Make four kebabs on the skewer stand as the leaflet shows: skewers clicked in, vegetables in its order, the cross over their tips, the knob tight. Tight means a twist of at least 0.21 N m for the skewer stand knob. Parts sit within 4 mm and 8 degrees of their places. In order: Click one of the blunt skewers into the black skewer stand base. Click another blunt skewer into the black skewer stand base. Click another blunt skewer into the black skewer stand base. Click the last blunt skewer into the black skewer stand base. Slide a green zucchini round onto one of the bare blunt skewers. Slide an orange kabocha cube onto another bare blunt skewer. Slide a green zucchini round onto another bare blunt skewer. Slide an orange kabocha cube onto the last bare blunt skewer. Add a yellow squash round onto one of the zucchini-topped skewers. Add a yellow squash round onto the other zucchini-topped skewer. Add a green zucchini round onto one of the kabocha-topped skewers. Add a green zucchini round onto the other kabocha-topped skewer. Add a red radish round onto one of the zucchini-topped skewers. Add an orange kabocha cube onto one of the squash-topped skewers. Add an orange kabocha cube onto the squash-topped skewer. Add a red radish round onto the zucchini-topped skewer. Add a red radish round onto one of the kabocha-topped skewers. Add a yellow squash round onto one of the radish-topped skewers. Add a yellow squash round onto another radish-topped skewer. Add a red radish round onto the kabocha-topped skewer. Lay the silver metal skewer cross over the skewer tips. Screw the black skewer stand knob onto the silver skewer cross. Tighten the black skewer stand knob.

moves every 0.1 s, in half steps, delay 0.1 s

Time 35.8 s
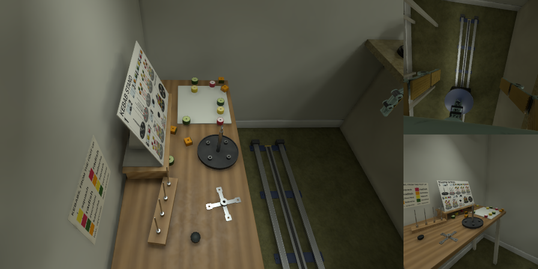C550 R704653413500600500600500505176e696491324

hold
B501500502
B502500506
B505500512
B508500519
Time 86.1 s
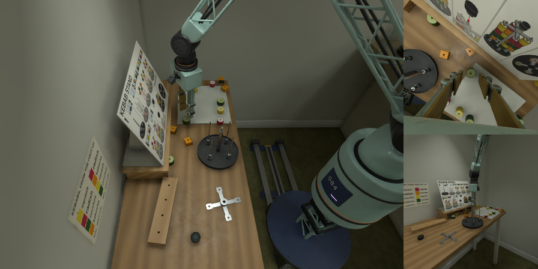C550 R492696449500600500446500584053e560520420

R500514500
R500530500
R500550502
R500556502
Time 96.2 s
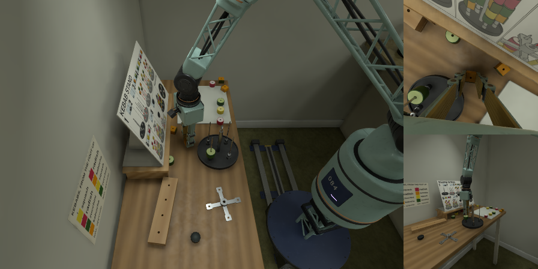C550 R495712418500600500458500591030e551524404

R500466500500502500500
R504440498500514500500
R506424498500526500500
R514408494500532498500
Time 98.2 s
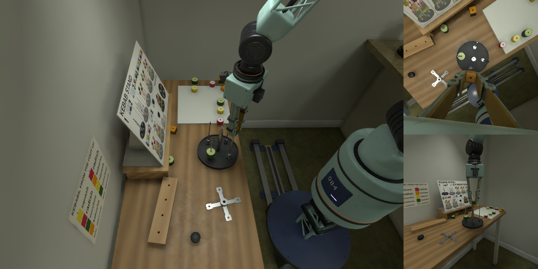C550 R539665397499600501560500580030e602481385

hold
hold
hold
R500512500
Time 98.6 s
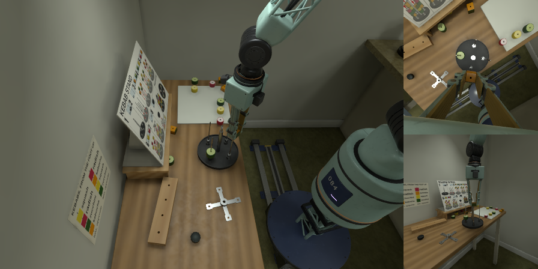C550 R540668397500600500563500577030e600482386

R500524500
R500532500
R500534500
R500548500
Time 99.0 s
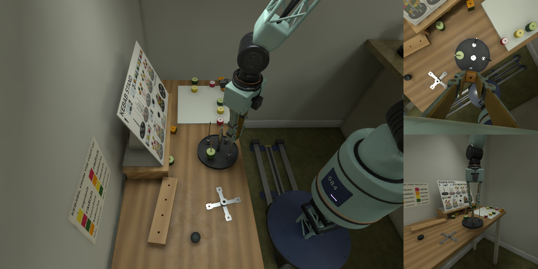C550 R540673397500600500563500577030e597484386

R500564500
R500576500
R500580500
R500574500
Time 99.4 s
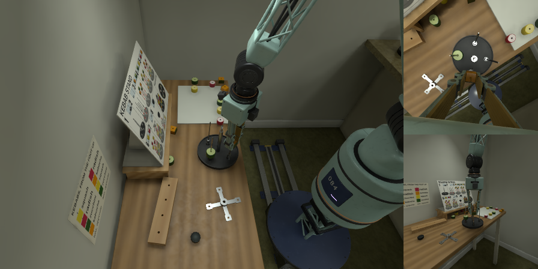C550 R540685397501600500563500577030e585491388

R500562500
R500542500
R500528500500502500518
R502512500
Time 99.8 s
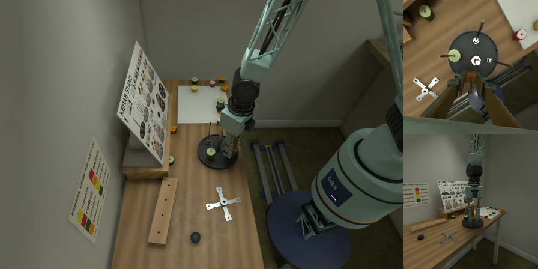C550 R540699397500600500563500577030e572500391

R500506500500500500500
hold
hold
hold
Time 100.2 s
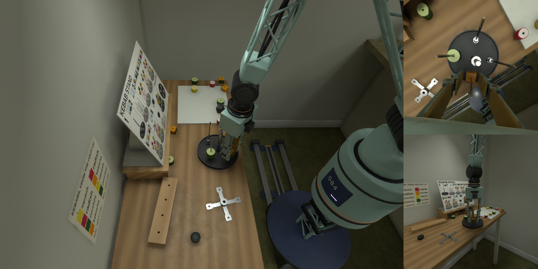C550 R540700397501600500564500577048e571502391

hold
hold
R500484500
R500466500
R502442500
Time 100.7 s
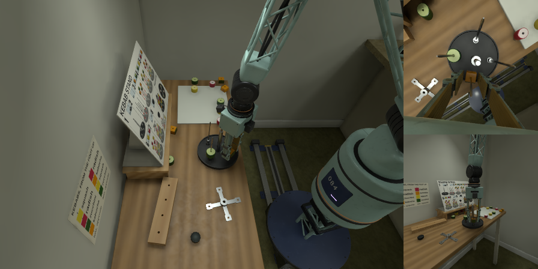C550 R540700397500600500564500577048e572501391

R500424500
R500404502500504500500
R500396506500508500500
R499400522500516498500
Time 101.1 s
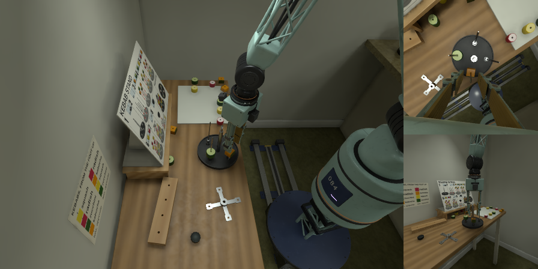C550 R540684397499600500564500576048e586490388

R497412542500520498500
R494434570500522498500
R496454588500524498505
R494478602500524498500
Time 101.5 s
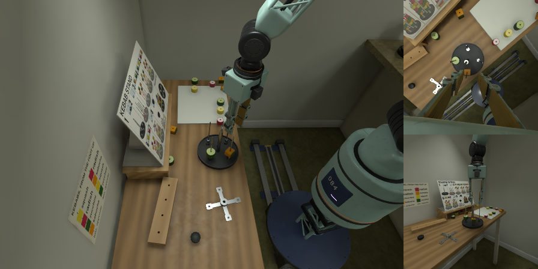C550 R540665405499600500574500568048e603481390

R495496608500524498500
R495512612502524498500
R495520610504526498500
R494526606504526500500
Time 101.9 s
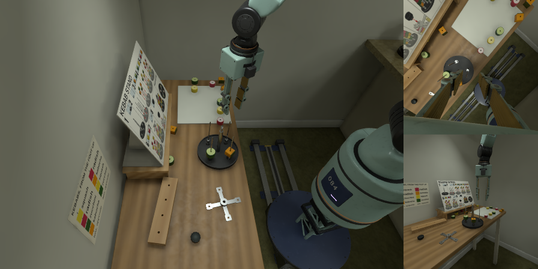C550 R539662424500600498583501555053e603483401

R494534606504524500500
R494540606506524500500
R496546602506524500500
R496550598506524500500
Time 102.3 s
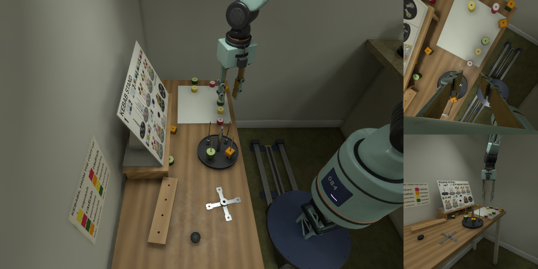C550 R537669449500600498593501537053e598490416

R496554598504524500500
R496558594504524500500
R496562592506524500500
R496564580506522502500
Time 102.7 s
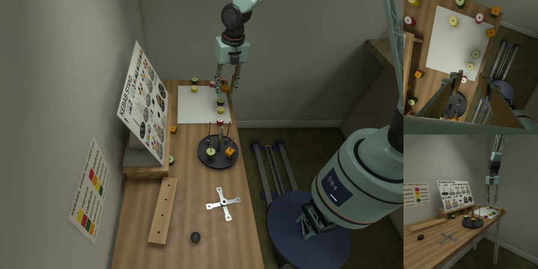C550 R536680470501600497598500521053e591499431

R496560564506520502500
R499548544504514502500
R499532526504508502500
R502518512
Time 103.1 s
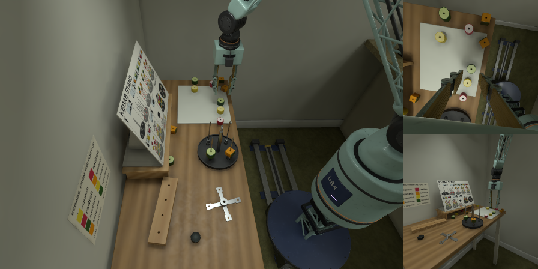C550 R535690483501600498600500507053e586509443

R500506502504502500500
hold
hold
R502514500
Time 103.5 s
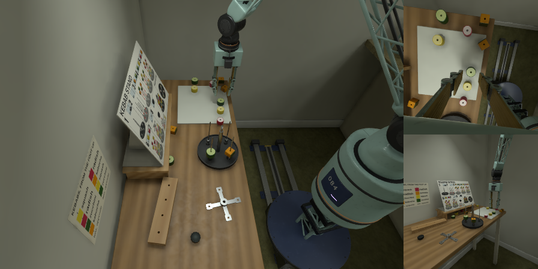C550 R535693485500600499600500505053e585510444

R500530500
R500550502
R500556502
R500550500
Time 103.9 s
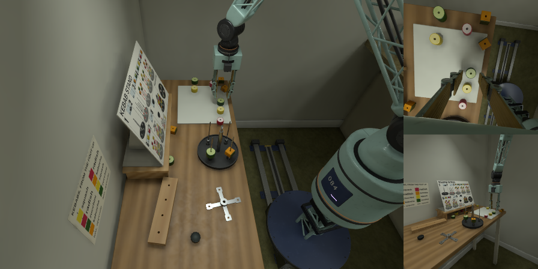C550 R535699485501600500600499505053e582514446

R500536500
R500516500
hold
hold
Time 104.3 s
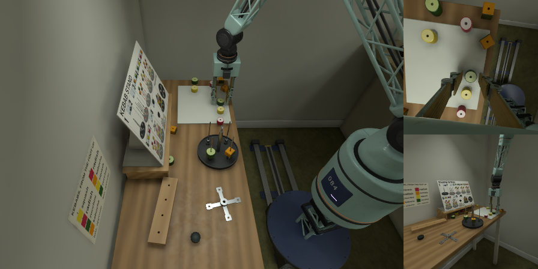C550 R535707485501600500600499505053e579519449

R500500500500500502460
R500500500500500500460
R500500500500500500460
R500500500500500500460
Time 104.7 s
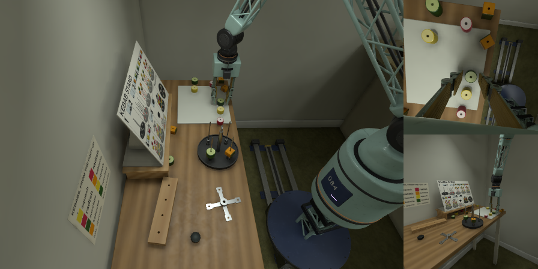C550 R535707485500600500600500505049e579519449

R500500500500500500462
hold
hold
hold
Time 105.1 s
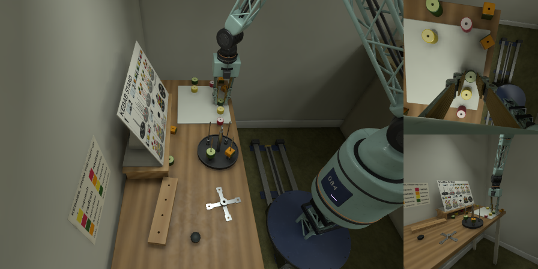C550 R535707485500600500600500505036e579519449

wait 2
R500488500
R500472498500502500500
R502450486500508500500
R501438472500514500500
R503430450500520498500
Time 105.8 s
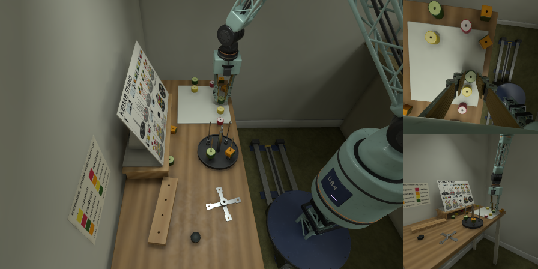C550 R535702484500600500600500502036e581515446

R502428434500524498500
R502430426498526498500
R502432422496526498500
R502438420496524498500
